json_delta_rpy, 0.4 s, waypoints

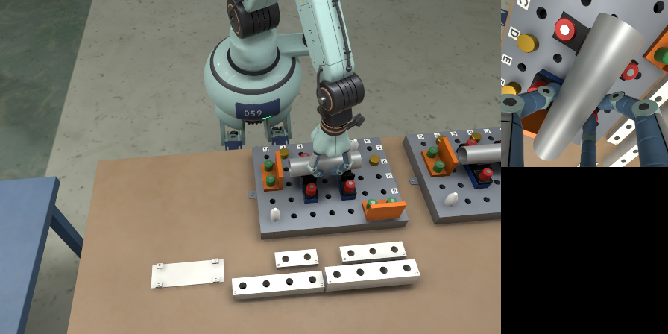R 399 137 128, 2 0 -100, 100 0 2, 40, tips 0 -40 147, 16 16 143, -14 16 142. Base. Camera 982 -89 961, -59 4 -81, 10 99 -3

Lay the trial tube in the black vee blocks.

{"arm": {"position": {"x": -1.1, "y": -0.7, "z": -1.7}, "rotation": {"roll": -0.1, "pitch": 0.5, "yaw": -1.0}, "grip": 0.18, "thumb": {"thumb_x": 0.0, "thumb_y": 31.3, "thumb_z": -10.5}, "index": {"index_x": -5.0, "index_y": -20.0, "index_z": -7.0}, "middle": {"middle_x": 6.0, "middle_y": -21.0, "middle_z": -8.0}}, "base": {"forward": 0.1, "left": 0.2, "turn_left": 0.0}}
